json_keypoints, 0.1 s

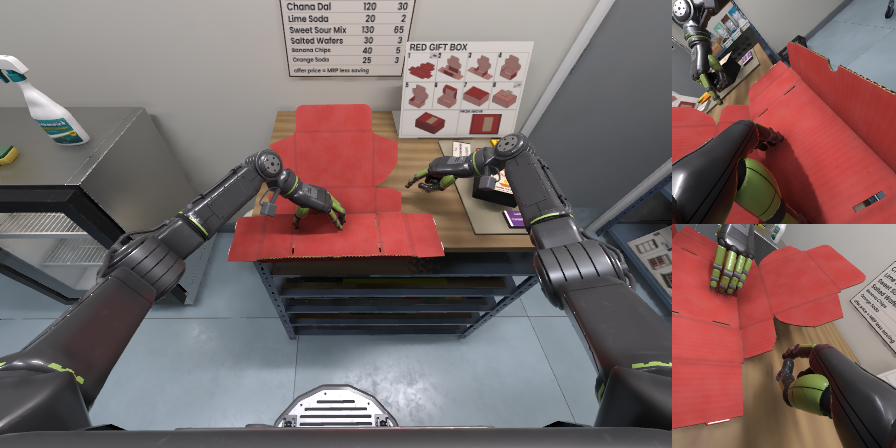R 630 -267 900, 7 13 -99, 54 83 14, 0, tips 32 78 95, 29 110 122, 5 40 64, -9 37 59, -22 37 55. L 544 43 864, 1 -3 -100, 0 100 -3, 96, tips 16 14 122, 21 -104 125, 4 -106 124, -13 -107 121, -28 -104 102. Base. Head 0 52. Camera 96 -1 1437, 62 0 -78, -1 -100 0
{"right": {"points": [622.3, -282.6, 1018.6, 625.1, -275.8, 898.4, 635.8, -259.1, 901.3], "thumb": [32.3, 78.1, 94.7], "index": [28.9, 109.7, 121.7], "middle": [5.4, 39.9, 64.3], "ring": [-9.5, 37.5, 59.1], "little": [-21.8, 37.2, 54.6]}, "left": {"points": [542.9, 46.3, 984.2, 544.5, 100.7, 862.6, 544.2, -15.2, 866.0], "thumb": [15.8, 13.5, 121.6], "index": [20.7, -104.3, 124.7], "middle": [4.1, -106.4, 124.4], "ring": [-12.6, -106.6, 121.4], "little": [-28.2, -104.5, 102.2]}, "base": [0.0, 0.0, 0.000], "head": [-0.006, 0.901]}

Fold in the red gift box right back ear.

{"right": {"points": [641.9, -271.6, 1004.9, 645.0, -265.2, 884.7, 655.1, -248.2, 887.5], "thumb": [32.2, 78.0, 94.7], "index": [29.0, 109.7, 121.7], "middle": [5.5, 39.9, 64.6], "ring": [-9.5, 37.5, 58.9], "little": [-22.0, 37.2, 55.4]}, "left": {"points": [541.1, 46.3, 967.6, 541.5, 99.2, 846.9, 540.3, -9.6, 848.2], "thumb": [12.6, 8.0, 122.6], "index": [20.7, -105.4, 124.5], "middle": [4.8, -100.6, 126.4], "ring": [-12.5, -106.0, 121.4], "little": [-28.0, -104.1, 101.8]}, "base": [0.0, 0.1, 0.000]}
